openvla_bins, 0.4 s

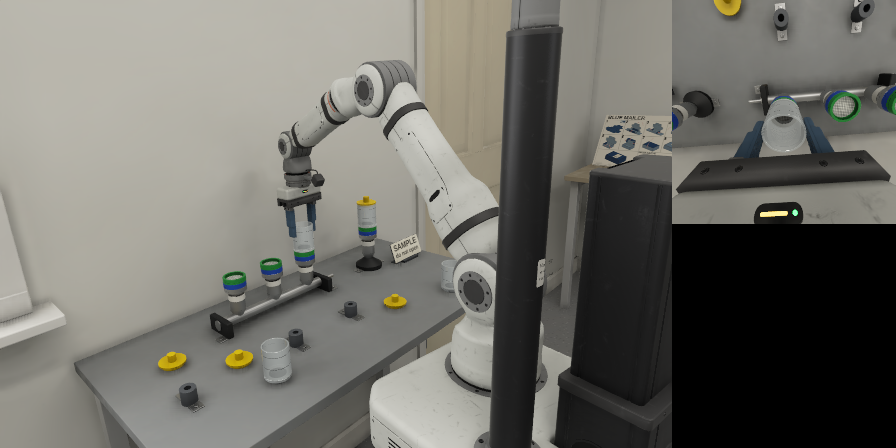R -89 14 1286, 6 95 30, -72 25 -65, 55. Base. Camera 585, -6 -95 -30

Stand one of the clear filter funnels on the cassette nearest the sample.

128 129 129 128 128 128 154 128 128 128
